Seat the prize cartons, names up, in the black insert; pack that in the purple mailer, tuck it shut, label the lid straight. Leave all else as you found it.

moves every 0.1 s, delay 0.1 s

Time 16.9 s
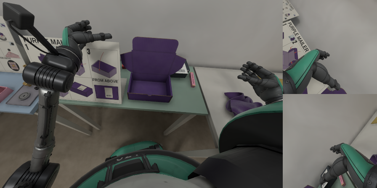C557 R608570322430500572571502570096t515488623i521606624m504606625r487607622l472604602e585585197 L462544336564506576576501435096t515512623i521394624m504394625r487393622l472396602e421602231

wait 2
Li501500500r500511501l500502501
Li502500500m501500500r500542494l502524507
Li502500500m502500500r502563467l506554496
Lr503551448l507561468
Ll504538454
Ll502511463
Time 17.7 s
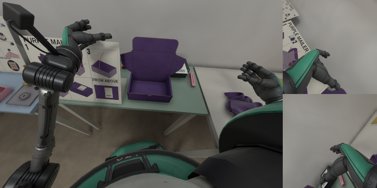C557 R608570322430500572572502570096t515488623i521606624m504606625r487607622l472604602e585585197 L462544336564506576576501435096t515512623i523395624m506394625r489457591l477450598e421602231

Ll501500486
Li501502501r500500495l501500494
L500493500499500501500t500494501i501509501m500506500
L500482501499501502500t500489501i500514501m500512500
L499478504497503505500t500489501i500512500m500512500
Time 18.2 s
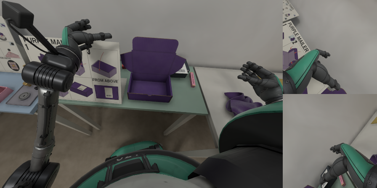C557 R608570322430500572572502570096t515488623i521606624m504606625r487607622l472604602e585585197 L462543336564507576576501435096t515511623i524398625m506395625r490460567l479461560e421601232

L497481508493504509500t500492500i500503500m500511500
L496486509491505511500t500494500i500503500m500505500
L496490509490506512500t500495500m500501500
L497492509490506513500t500485501i499509500m500505500r500499498l500499499e481473526
L497493509490506513500t500496500i500501500m500502500r500499500l500499500
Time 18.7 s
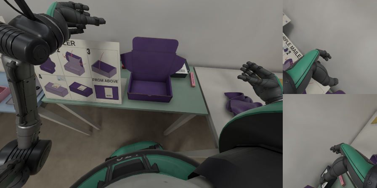C557 R608570322430500572572502570096t515488623i521606624m504606625r487607622l472604602e585585197 L461535340567527569570505429073t515497624i524410626m506409625r490460566l479461559e414591248

L497495509490506512500t500502500m500501500l500500501
L497495510490506512500
L498496510490506512500i500498500
L498496510491506512500
L498496510491506513500
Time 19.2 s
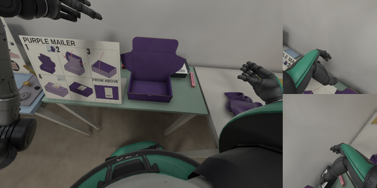C557 R608570322430500572572502570096t515488623i521606624m504606625r487607622l472604602e585585197 L460534345565554553560506420069t515495625i524411626m506411625r490459566l479461560e408576260

L498495509491506513500
L498496509491506512500
L498496510490506512500
L499496510490506512500
L499496510491506512500
